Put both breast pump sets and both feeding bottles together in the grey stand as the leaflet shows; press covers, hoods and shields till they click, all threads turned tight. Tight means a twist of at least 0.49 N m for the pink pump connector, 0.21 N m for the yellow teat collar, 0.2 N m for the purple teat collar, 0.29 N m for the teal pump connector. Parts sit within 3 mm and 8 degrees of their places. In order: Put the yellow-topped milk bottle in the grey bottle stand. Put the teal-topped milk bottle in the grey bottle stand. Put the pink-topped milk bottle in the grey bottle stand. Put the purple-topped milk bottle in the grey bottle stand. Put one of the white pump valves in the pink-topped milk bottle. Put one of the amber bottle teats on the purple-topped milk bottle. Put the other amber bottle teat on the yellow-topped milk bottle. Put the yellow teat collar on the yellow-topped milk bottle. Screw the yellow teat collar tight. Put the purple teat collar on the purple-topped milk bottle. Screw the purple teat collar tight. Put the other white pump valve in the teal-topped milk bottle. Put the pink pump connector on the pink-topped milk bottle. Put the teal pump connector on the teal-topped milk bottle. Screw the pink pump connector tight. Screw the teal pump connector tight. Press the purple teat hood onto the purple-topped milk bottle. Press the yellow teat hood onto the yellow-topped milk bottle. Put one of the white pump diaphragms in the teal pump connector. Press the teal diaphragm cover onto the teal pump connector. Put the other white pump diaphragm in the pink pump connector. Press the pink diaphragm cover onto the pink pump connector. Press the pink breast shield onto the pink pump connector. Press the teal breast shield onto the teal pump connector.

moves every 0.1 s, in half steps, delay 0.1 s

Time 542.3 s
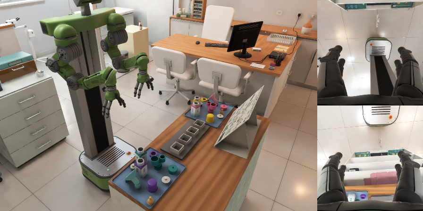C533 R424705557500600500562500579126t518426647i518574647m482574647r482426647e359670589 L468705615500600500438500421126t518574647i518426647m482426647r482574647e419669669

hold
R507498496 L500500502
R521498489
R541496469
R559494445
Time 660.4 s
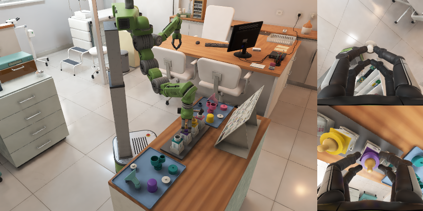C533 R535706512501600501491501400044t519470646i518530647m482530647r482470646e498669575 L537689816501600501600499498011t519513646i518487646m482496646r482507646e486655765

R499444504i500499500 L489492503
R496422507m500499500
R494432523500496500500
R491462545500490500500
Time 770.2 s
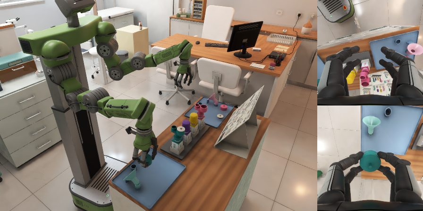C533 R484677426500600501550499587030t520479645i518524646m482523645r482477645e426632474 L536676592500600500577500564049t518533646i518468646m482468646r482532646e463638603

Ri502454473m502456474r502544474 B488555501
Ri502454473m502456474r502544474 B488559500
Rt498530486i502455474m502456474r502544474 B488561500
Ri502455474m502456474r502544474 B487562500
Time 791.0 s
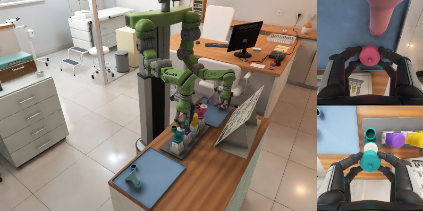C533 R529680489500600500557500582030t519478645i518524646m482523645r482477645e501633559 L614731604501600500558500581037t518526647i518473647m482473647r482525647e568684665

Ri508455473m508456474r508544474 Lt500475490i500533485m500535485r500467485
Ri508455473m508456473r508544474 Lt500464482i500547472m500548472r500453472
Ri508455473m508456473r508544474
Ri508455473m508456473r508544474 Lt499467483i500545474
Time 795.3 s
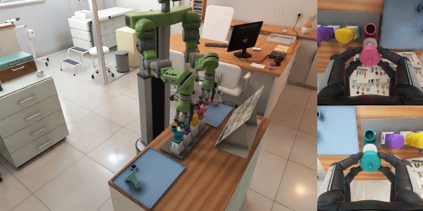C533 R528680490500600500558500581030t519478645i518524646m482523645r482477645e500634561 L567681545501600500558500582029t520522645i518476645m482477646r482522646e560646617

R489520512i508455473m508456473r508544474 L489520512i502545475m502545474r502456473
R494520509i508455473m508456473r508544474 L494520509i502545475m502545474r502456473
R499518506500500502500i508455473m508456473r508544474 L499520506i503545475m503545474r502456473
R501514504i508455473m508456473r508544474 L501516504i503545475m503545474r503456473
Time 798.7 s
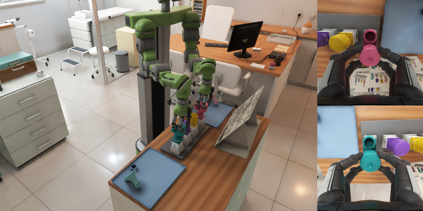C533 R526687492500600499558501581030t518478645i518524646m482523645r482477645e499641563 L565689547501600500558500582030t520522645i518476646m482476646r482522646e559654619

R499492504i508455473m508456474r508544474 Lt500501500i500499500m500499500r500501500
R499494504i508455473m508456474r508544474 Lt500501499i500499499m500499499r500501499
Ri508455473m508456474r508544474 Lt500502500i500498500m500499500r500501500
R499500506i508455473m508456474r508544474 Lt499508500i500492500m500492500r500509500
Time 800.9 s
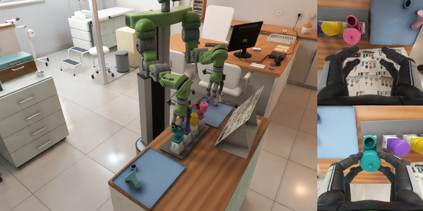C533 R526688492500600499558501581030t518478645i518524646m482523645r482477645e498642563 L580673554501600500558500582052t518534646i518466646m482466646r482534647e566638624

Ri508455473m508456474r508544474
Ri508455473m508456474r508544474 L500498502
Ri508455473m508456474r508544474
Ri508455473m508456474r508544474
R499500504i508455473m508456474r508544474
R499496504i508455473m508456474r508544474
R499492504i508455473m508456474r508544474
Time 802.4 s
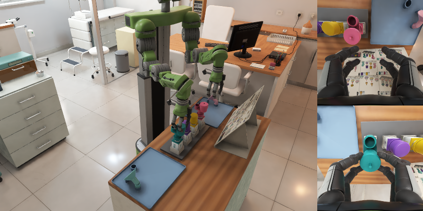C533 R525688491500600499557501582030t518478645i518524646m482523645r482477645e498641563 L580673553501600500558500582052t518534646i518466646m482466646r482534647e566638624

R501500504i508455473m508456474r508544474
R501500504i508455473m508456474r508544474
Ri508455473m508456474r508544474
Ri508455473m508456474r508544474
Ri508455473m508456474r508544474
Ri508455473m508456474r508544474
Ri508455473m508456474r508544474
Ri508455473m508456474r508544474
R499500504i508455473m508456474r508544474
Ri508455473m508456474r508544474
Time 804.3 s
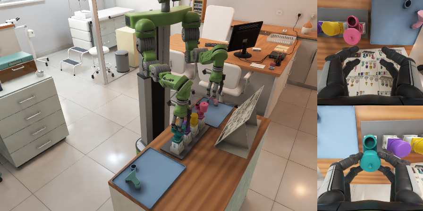C533 R526689492500600499557501582030t518478645i518524645m482523645r482477645e498642563 L580672554501600500558500582052t518534646i518466646m482466646r482534647e566638624

R500530502t500531484i500455475m500456475r500544475
R499530504
R499526504
R499518504
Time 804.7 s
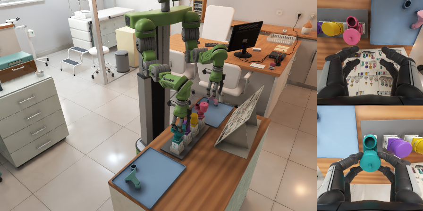C533 R526689491501600498557501582030t520478645i518524645m482523645r482477645e498643562 L580672554501600500558500582052t518534646i518466646m482466646r482534647e566638624

R497510503
R497502503
R499498504
hold
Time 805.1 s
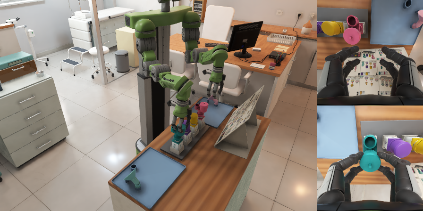C533 R526689491500600499557500582030t520478645i518524645m482523645r482477645e498642563 L580673553501600500558500582052t518534646i518466646m482466646r482534647e566638624

R499498506
hold
hold
hold
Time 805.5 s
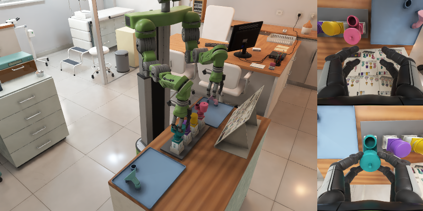C533 R526689491500600500557500582030t520478645i518524645m482522645r482477645e498642563 L580673553501600500558500582052t518534646i518466646m482466646r482534647e565638624

Rt499518493i500472489m500473489r500527489
Rt500502500i500497500m500497500r500503500
Rt500499500i500501500m500501500r500499500
Rt500499500m500501500r500499500
Rt500499499i500501499m500501499r500499499
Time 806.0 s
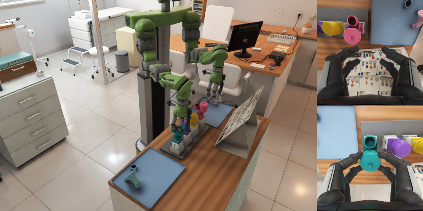C533 R526689491500600499557500582034t520476646i518526646m482525646r482475646e498642563 L580673553501600500558500582052t518534646i518466646m482466646r482534647e566638624

Rt500498500i500501500m500502500r500499500
Rt499492500i500507500m500508500r500492500
Rt499490501i500508501m500510501r500491501
Rt499492501
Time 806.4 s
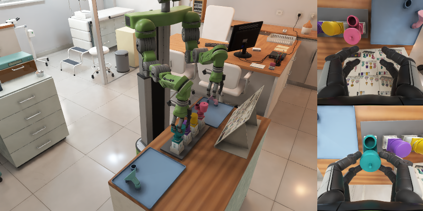C533 R526689491500600500557500582043t520471645i518530646m482529646r482471646e498642563 L580673553501600500558500582052t518534646i518466646m482466646r482534647e565638624

Rt499497501i500503501m500504501r500497501
R501490504
R501474504i500499500m500499500
R498454500
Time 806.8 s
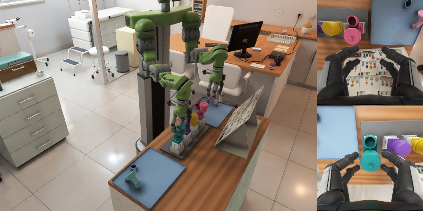C533 R526688491500600499557500582053t519466647i518535647m482535647r482466647e498642563 L580673553501600500558500582052t518534646i518466646m482466646r482534647e565638624

R489436493
R479432478
R461448457e490452458
R457468450e487462453
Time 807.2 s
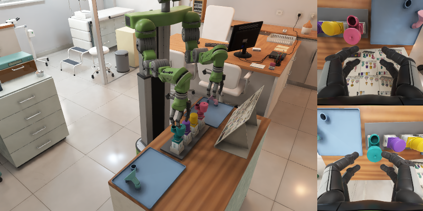C533 R522676487500600499557501582052t519466647i518534647m482534646r482466647e498633560 L580673553501600500558500582052t518534646i518466646m482466646r482534647e565638624

R466482463e488476464
R481488479
R491494496
hold
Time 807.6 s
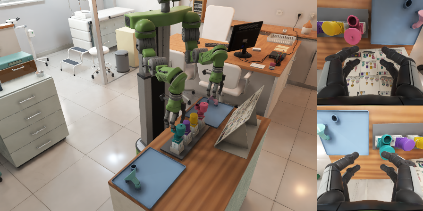C533 R516673479500600500557500582052t519466647i518534647m482534646r482466647e495627553 L580673553501600500558499582052t518534646i518466646m482466646r482534647e565638624

hold
hold
B499498500
B495492501
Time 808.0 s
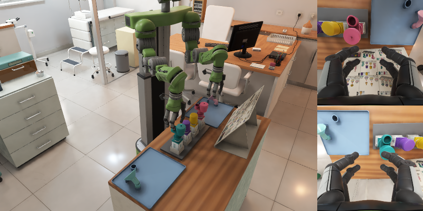C533 R516672480500600499557501582052t519466647i518534647m482534646r482466647e495627553 L580673553501600500558500582052t518534646i518466646m482466646r482534647e566638624

B490483503
B484474505
B478465506
B473457507
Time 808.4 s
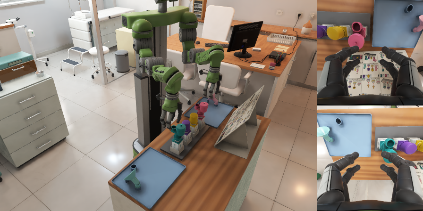C533 R510672479499600499556501583052t519466647i518534647m482534646r482466647e489627552 L573673553500600500557500582052t518534646i518466646m482466646r482534647e558638624

B470451508
B467447509
B466444509
B465443510
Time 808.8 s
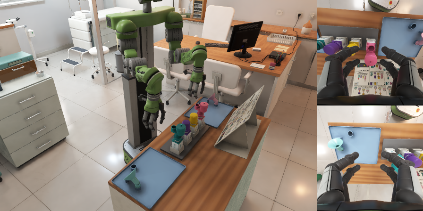C533 R488672477500600499554501584052t519466647i518534647m482534646r482466647e468627550 L549673553501600500555500584052t518534646i518466646m482466646r482534647e536638624

B466444510
R503498505 B467446509
B469450508
B472455507
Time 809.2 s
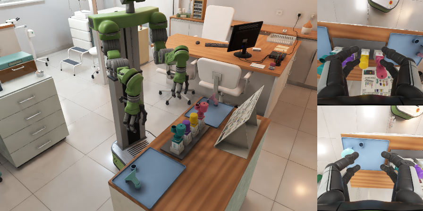C533 R466672474500600499552500585052t519466647i518534647m482534646r482466647e443627547 L525673552501600500553499585052t518534646i518466646m482466646r482534647e509638622

B477462506
B482470505
B487480504
B493489502
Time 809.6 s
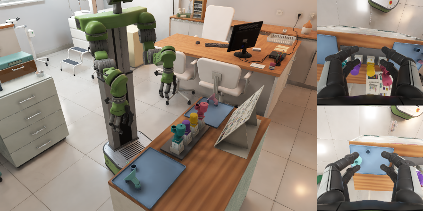C533 R451672472500600499551500586052t519466647i518534647m482534646r482466647e427627544 L509672551501600500551499586052t518534646i518466646m482466646r482534647e491638621

B498494503
B501489511
B502477522
B503465533
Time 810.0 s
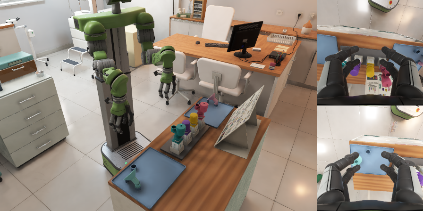C533 R454672472500600499548501587052t519466647i518534647m482534646r482466647e424627542 L510673552500600500549500587052t518534646i518466646m482466646r482534647e487638620

B503456540
B504451544
B504450545
B504454542
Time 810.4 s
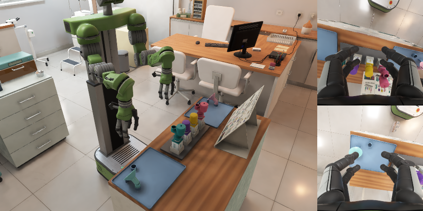C533 R461672462500600499538500593052t519466647i518534647m482534646r482466647e425627531 L507672548501600500538499592052t518534646i518466646m482466646r482534647e479638615

B503461537
B502471528
B501483517
hold
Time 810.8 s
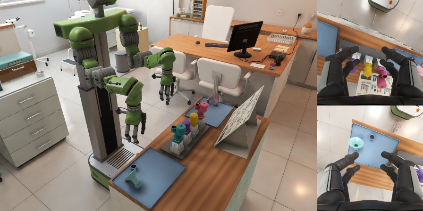C533 R471673456500600500528500596052t519466647i518534647m482534646r482466647e428627520 L508673546501600500529499596052t518534646i518466646m482466646r482534647e472638610

hold
hold
hold
hold
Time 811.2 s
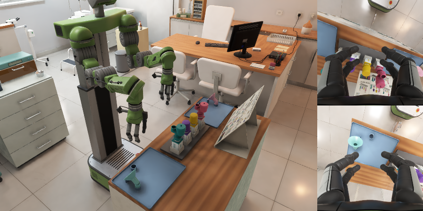C533 R472672457500600499528501596052t519466647i518534647m482534646r482466647e428627519 L508673547501600500528500596052t518534646i518466646m482466646r482534647e472638609

hold
hold
hold
hold
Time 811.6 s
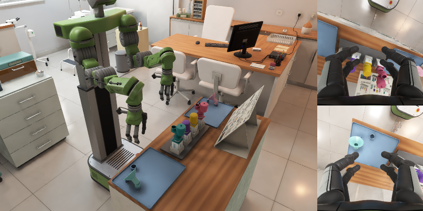C533 R471673456500600500528500596052t519466647i518534647m482534646r482466647e428627519 L508673546501600500529499596052t518534646i518466646m482466646r482534647e472638609

hold
R499506506e503508497 L499506504e503508495
R497522503e503522497 L498522501e503524495
R498536501e503536497 L498536501e503536497
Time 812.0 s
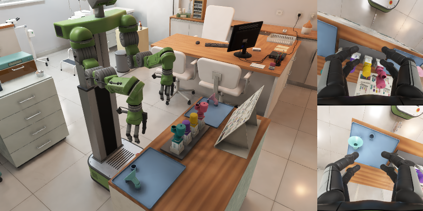C533 R471674456500600499528501596052t519466647i518534647m482534646r482466647e428628519 L508674547501600500529500596052t518534646i518466646m482466646r482534647e472639609

R498536501e503538497 L500538502e503540497
R499528504e502530499 L501528504e503532497
L500512506
L499500506
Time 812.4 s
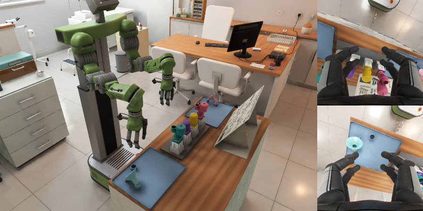C533 R471681456500600500528500596052t519466647i518534647m482534646r482466647e428635519 L508681546501600500529500596052t518534646i518466646m482466646r482534647e472646609

hold
R497500505
hold
Rt500502500i500498500m500498500r500502500 L501500504t500498500i500502500m500502500r500498500
